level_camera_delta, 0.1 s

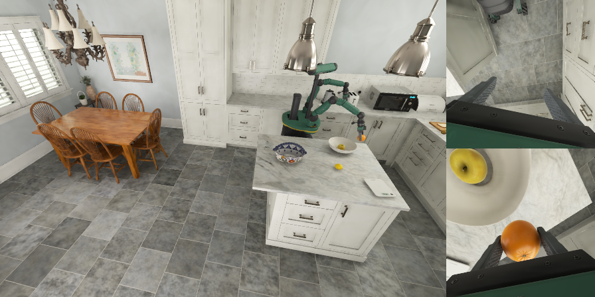R 1496 1179 1879, 22 94 -26, 66 5 75, 71. L 1602 1062 2522, 22 96 -16, 60 0 80, 102. Base. Camera 1355, 0 57 82, 100 1 0

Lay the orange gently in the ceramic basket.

R442495497499509501494 L500500500500500500500 B500500500
